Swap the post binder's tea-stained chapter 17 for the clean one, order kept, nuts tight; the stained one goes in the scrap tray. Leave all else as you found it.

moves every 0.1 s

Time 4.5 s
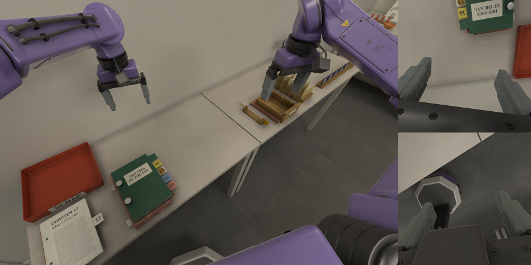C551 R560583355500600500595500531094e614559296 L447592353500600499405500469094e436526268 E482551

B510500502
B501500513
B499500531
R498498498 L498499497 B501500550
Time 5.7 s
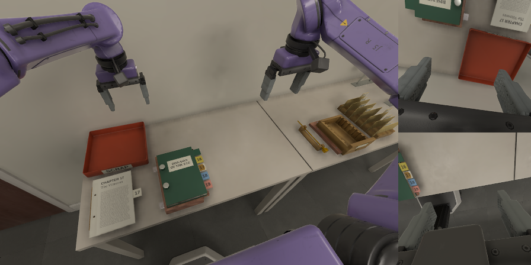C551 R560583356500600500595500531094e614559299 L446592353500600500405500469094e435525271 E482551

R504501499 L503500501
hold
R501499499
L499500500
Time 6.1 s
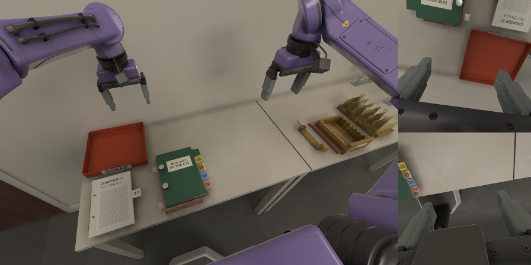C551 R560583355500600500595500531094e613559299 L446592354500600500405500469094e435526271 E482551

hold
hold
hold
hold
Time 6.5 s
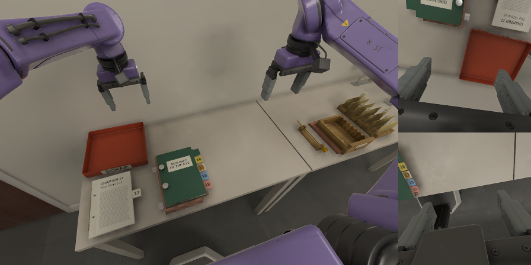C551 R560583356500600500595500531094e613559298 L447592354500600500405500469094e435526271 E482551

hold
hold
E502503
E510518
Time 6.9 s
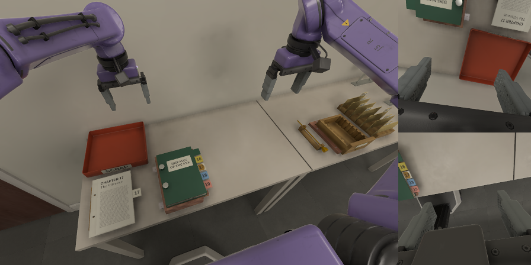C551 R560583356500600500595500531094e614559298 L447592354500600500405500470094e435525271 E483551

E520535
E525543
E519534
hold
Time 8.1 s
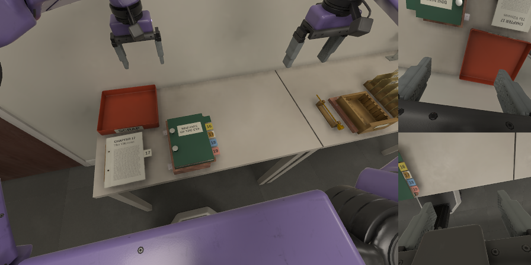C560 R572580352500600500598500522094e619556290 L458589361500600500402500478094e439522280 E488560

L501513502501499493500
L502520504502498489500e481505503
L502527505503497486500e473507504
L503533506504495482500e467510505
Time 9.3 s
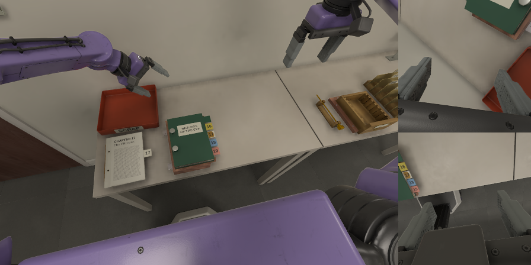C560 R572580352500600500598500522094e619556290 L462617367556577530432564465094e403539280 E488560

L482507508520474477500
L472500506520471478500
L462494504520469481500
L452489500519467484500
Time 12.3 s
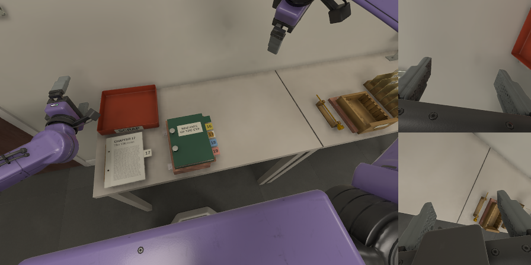C560 R555569370524585547545448572094e610547298 L400605348479515597503599486094e366572229 E488560

R420453557537430442500e463470519
R408455549538432438500e463471515
R395460536539433435500e463472512
R383470517539434432500e463475510
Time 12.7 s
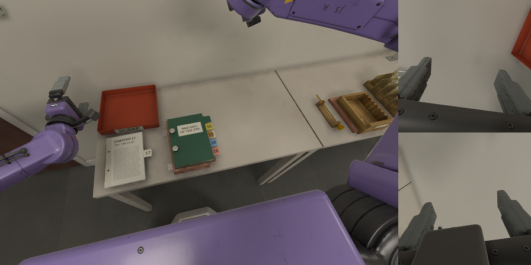C560 R526555386513540591449424541094e598537304 L400605348479515597503599485094e367572229 E488560

R373484497538435430500e463477508 L500500500
R369502475538436428500e463479506
R373522456537437429500e463480504
R385542440536439430500e465481502
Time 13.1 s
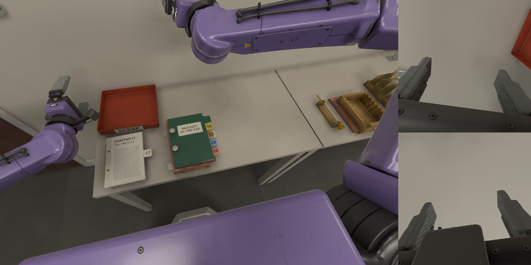C560 R485555379463508592408486464094e585530306 L400605348479515597503599485094e367572229 E488560

R403559431534443434500e467483501
R425570427531447439500e469485499
R447576429527451446500e472488498
R466574436523457453500
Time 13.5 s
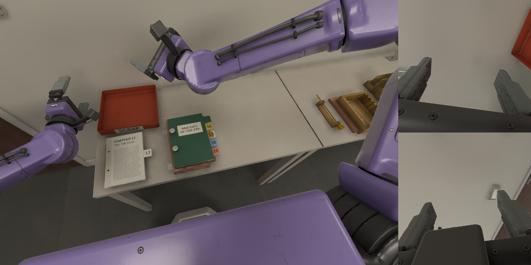C560 R461576356425520563456556430094e575524306 L400605348479515597503599485094e367572229 E488560

R482567446519464460500
R493555457515471469500
R499539470510479478500
R501524482506487487500
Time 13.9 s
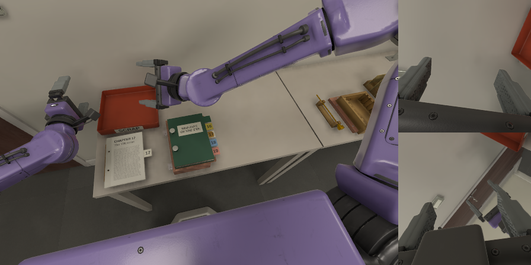C560 R458593343418538542501575434094e569522305 L400605348479515597503599486094e367572229 E488560

hold
hold
hold
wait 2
R500501498500499499500
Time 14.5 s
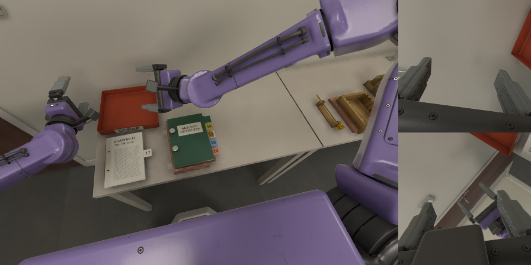C560 R458595341418540540506576435094e569522305 L400605348479515597503599486094e367572229 E488560

R500505492501495495500
R502512482503489489500
R506521471505481482500
R513530461507474476500
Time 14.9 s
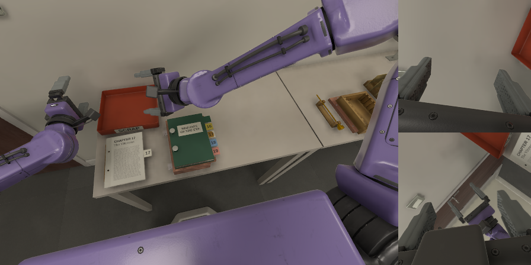C560 R459598337418547533519576438094e568520304 L400605348479515597503599485094e367572229 E488560

R523538455509468470500
R537544453509464464500
R551546455510461459500
R565544461509461456500e493482481
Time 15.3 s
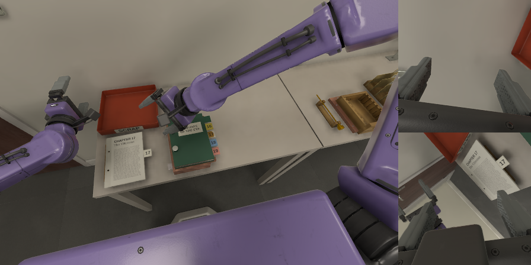C560 R468611322432572511564566462094e566516299 L400605348479515597503599486094e367572229 E488560

R575539468509462456500
R581531478508465457500
R581522486507468459500e495487483
R574513493505473464500e495489485
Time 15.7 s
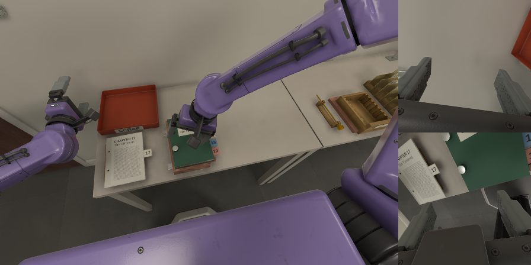C560 R489622314465594500594535496094e565511293 L400605348479515597503599486094e367572229 E488560

R561506497504479470500e496492488
R544502500503486478500
R526500501502491487500
R512499501
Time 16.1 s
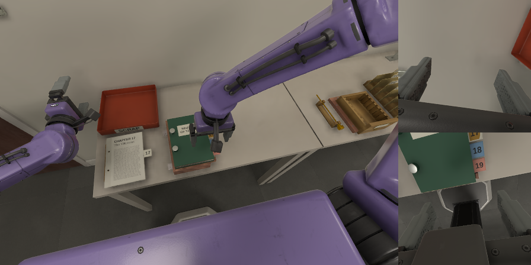C560 R508624313496600500598504519094e564508290 L400605348479515597503599486094e367572229 E488560

hold
R501500500500500499500
hold
hold
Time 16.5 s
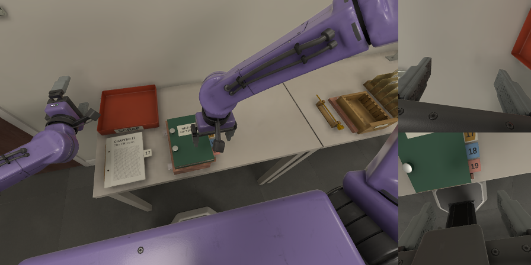C560 R510624313500600500598500522094e563508289 L400605348479515597503599486094e367572229 E488560

R494502501500506500460
R486505503500512500460
R472510507500524500460
R459515510499534500480
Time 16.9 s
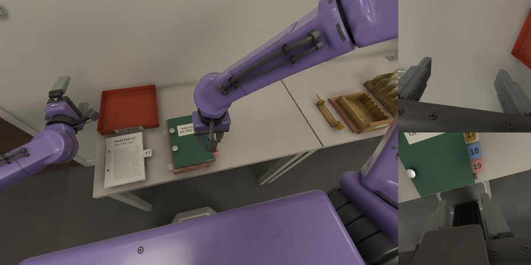C560 R507625314500600500599500511042e558508290 L400605348479515597503599486094e366572229 E488560

R450519513500542500500e440513506
R446521514500545500500
R445521514500546501500
R447520513500545501500
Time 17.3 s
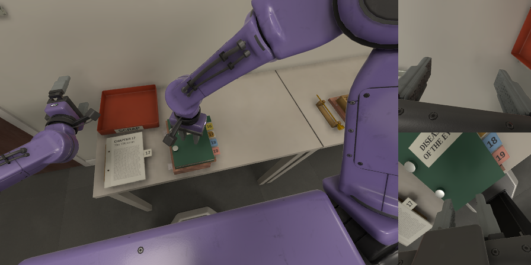C560 R491631318501600500593499464034e539513291 L400605348479515597503599485094e367572229 E488560

R456516510500537501500e458521502
R468512508501527501500e474517504
R482507505501516501500e489510505
R492503503
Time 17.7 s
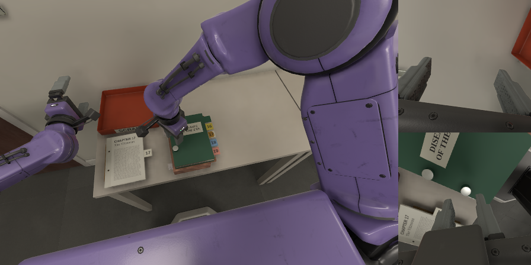C560 R479636321501600500575500434034e528519292 L400605348479515597503599485094e367572229 E488560

hold
hold
hold
R500504499
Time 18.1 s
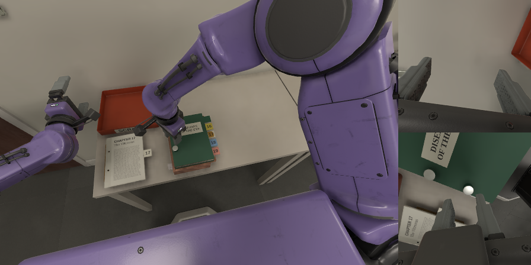C560 R478636322500600500574500432034e527520292 L400605348479515597503599486094e367572229 E488560

R500509498e500505506
R501519496e498511511
R500527495e497516516
R500533494500499500500e495520517
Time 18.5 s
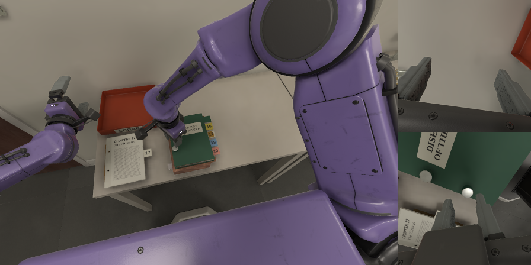C560 R478641321500600500574500432034e526522295 L400605348479515597503599486094e367572229 E488560

R499533494e494522517
R500530496e496521516
R500525497e498518514
R501518499e500514512
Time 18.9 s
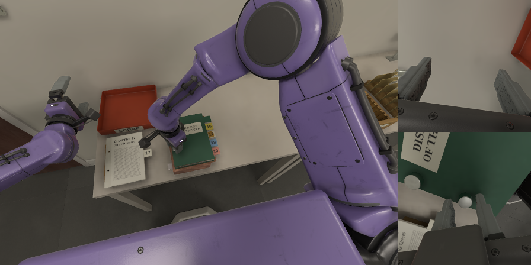C560 R478650319500600500574500433034e525529300 L400605348479515597503599485094e367572229 E488560

R500512499e501510509
hold
R500503500500500500466
R500500500
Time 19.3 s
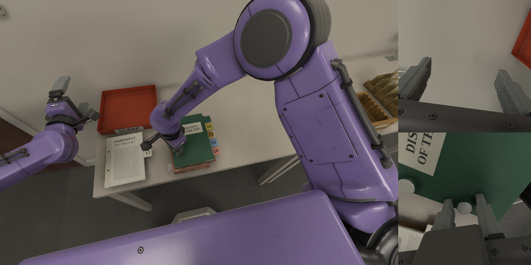C560 R477654319500600500574500433025e525532303 L400605348479515597503599485094e367572229 E488560

hold
hold
R500500500500496500500
R500500500500475500500
R500500500500451500500
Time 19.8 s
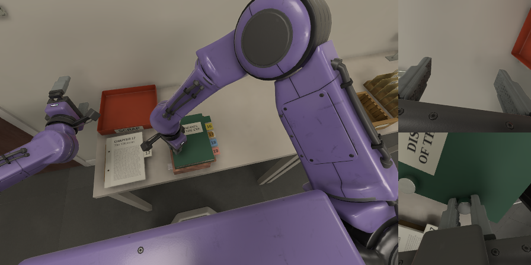C560 R478654319500600500578500437021e526532303 L400605348479515597503599486094e367572229 E488560

R500500500500432500500e524514522
R500500500500424500500
R500500500500421500500e529521526
R500500500500420500500
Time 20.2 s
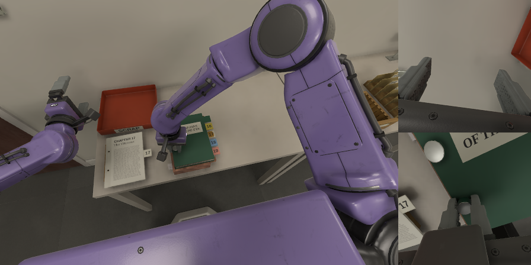C560 R477654319500600500599500511021e533536310 L400605348479515597503599485094e367572229 E488560

R500500500500420500500e527526523
R501500500500421500500
R501500500500421500500e524528518
R500500500500421500500
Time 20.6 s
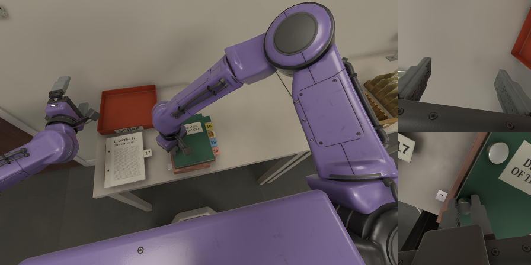C560 R478654319500600500554500584021e541544317 L400606348479515597503599485094e367572229 E488560

R500500500500421500500e520526513
R500500500500420500500
R500500500500420500500e517526510
R500500500500420500500
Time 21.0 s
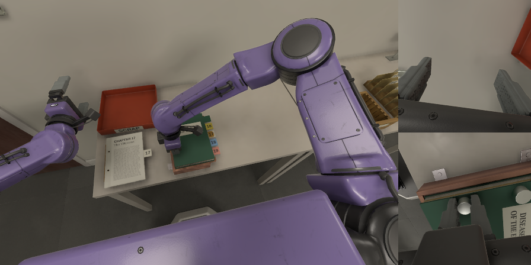C560 R477654319500600500469500595021e547552321 L400605348479515597503599485094e367572229 E488560

R500500500500420500500e516527508
R500500500500420500500
R501501500500421500500e513524505
R501501500500421500500
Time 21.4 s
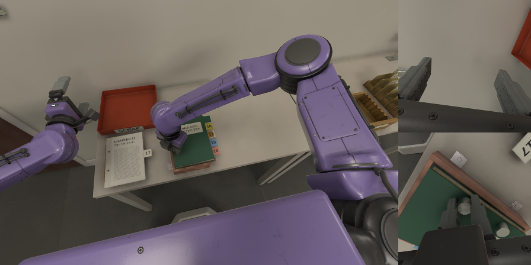C560 R477654319500600500407500536021e552560323 L400606348479515597503599486094e367572229 E488560

R500501500500421500500e511522503
R500501500500420500500
R500501500500420500500e509522502
R500501500500420500500
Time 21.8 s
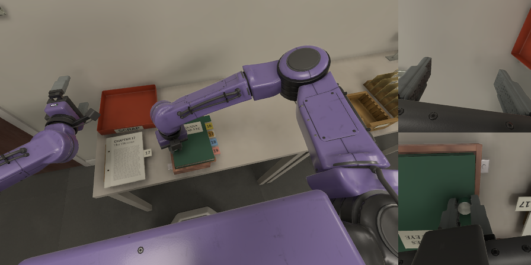C560 R477654319500600500413500451021e555566324 L400605348479515597503599486094e367572229 E488560

R500501500500420500500e508520501
R500501500500424500500
R501501500500445500500e506514500
R500501500500469500500
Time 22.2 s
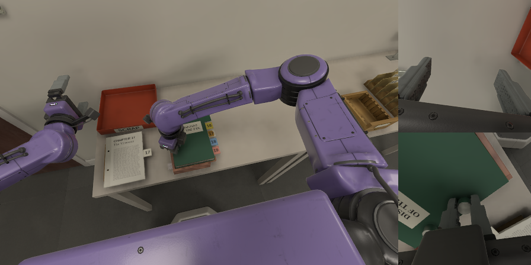C560 R477653319500600500477500403021e557571324 L400604348479515597503599486094e367572229 E488560

hold
hold
hold
hold
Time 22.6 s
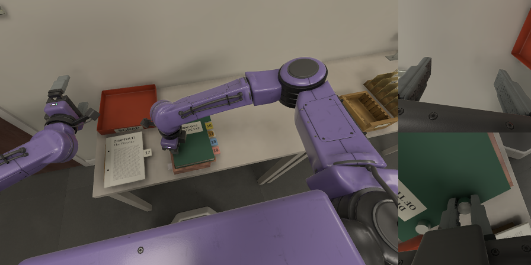C560 R477653319500600500487500401021e557572324 L400605348479515597503599486094e367572229 E488560

R500501500500500500512
hold
hold
hold
